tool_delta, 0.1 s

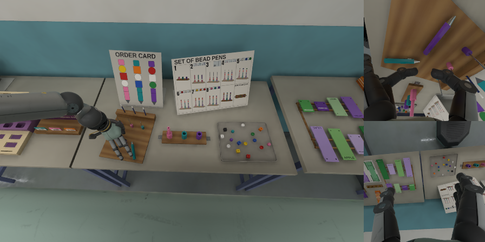R 512 226 252, 0 100 0, -100 0 4, 126, tips 0 -75 145, 23 74 147, 0 74 147, -23 74 147. L -276 698 333, 21 97 12, -28 -6 96, 24, tips 0 22 129, 23 -103 129, 0 -20 131, -23 -101 130. Base. Head 2 59. Camera 762, 0 86 52, 100 0 0

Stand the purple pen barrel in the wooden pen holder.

R500500500500500500500 L514506502504513526501t500500500i500500500m500500500r500499499 B500500500
